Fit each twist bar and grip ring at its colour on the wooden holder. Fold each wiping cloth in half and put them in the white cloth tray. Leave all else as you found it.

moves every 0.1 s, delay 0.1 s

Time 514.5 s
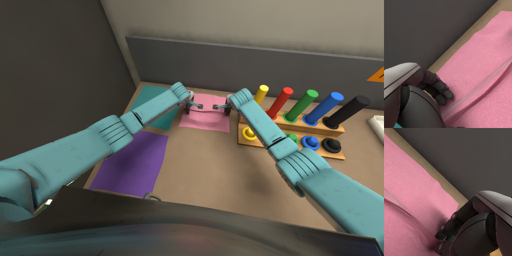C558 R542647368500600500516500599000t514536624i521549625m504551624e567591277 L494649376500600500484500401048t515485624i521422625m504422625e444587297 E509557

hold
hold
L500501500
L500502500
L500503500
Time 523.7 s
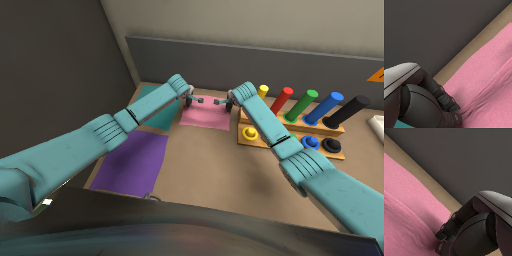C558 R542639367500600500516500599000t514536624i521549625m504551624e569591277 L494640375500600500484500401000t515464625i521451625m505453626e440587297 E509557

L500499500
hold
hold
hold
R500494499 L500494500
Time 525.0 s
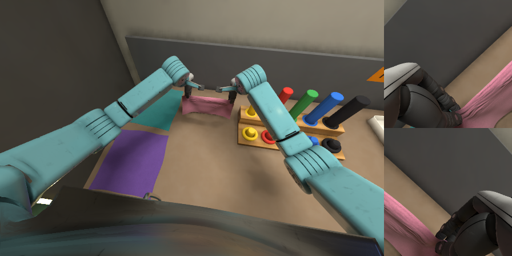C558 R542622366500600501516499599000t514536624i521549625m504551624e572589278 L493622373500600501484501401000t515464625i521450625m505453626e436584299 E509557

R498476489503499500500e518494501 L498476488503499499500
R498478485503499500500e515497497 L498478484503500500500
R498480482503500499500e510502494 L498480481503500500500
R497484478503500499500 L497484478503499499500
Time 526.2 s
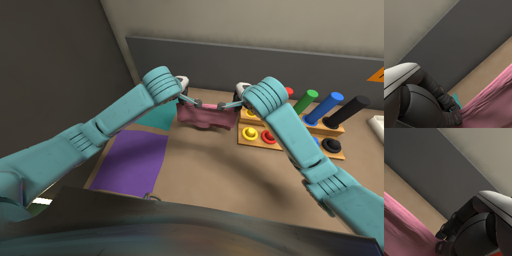C558 R538604338502599514514486598000t514536624i521549625m504551624e583595267 L490604345502599514487514402000t515464625i521451625m505453626e423590291 E509557

R497497473502500500500e501509486 L496496473502500500500
R497496473502500500500 L496496473502500500500
R496496474502500499500 L497496473502500500500
R496496476502500499500 L497497475502499500500
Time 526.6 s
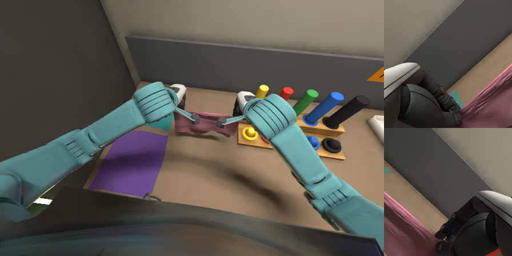C558 R537602327502598518513482597000t514536624i521549625m504551624e585598261 L488602333503598518487518403000t515464625i521451625m505453626e420592288 E509557

R497497479 L497497479
R498498484501499500500 L498498484501500500500
R499499489 L499499488501500500500
R499499494 L499499494
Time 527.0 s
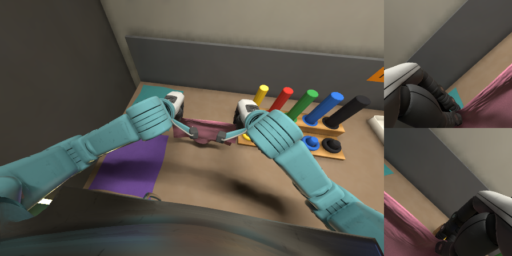C558 R536601319502598520512480597000t514537623i521549625m504551624e585600258 L487601325503598520487521403000t515464625i521451625m505453626e419594285 E509557

hold
L500500500
hold
hold
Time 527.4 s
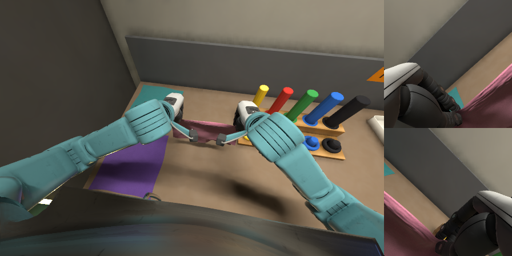C558 R536600318502598520512480597000t514537623i521549625m504551624e585601257 L487600324503598521488521403000t515464625i521451625m505453626e419594284 E509557

hold
hold
hold
hold
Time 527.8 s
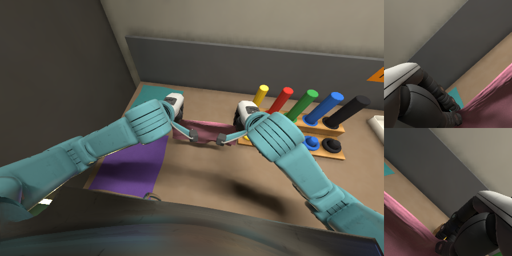C558 R536600318502598520512480597000t514537623i521549625m504551624e585600257 L487600324503598520488521403000t515464625i521451625m505453626e419594284 E509557

hold
hold
hold
hold
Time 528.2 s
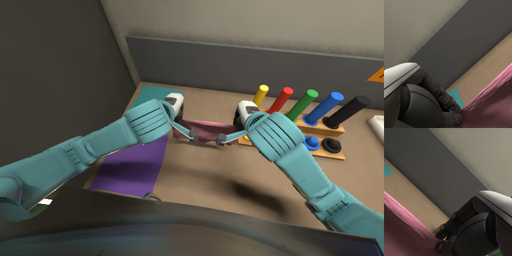C558 R536600318502598520512480597000t514537623i521549625m504551624e585600257 L487600324503598520488521403000t515464625i521451625m505453626e419594284 E509557

hold
hold
hold
hold
hold
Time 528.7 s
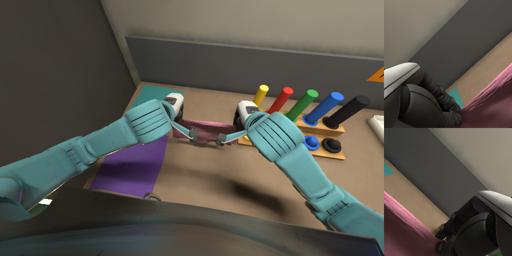C558 R536600318502598520512480597000t514537623i521549625m504551624e585600257 L487600324503598520488521403000t515464625i521451625m505453626e419594284 E509557

B500497500
B500493500
B499487500
B499482500
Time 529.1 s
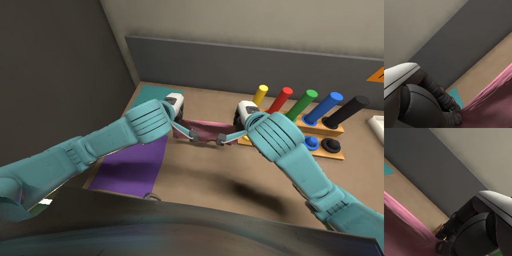C558 R536600318502598520512480597000t514537623i521549625m504551624e585600257 L487600324503598520488521403000t515464625i521451625m505453626e420594284 E509557

B499477500
B499472501
B499467501
B499463500
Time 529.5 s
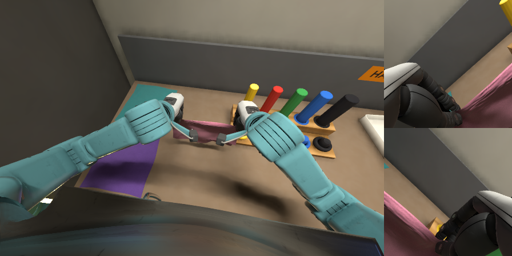C558 R536600318502598520512480597000t514537623i521549625m504551624e585600257 L487600324503598520488521403000t515464625i521451625m505453626e419594284 E509557

B499459500
B498454501
B498450501
B498447500
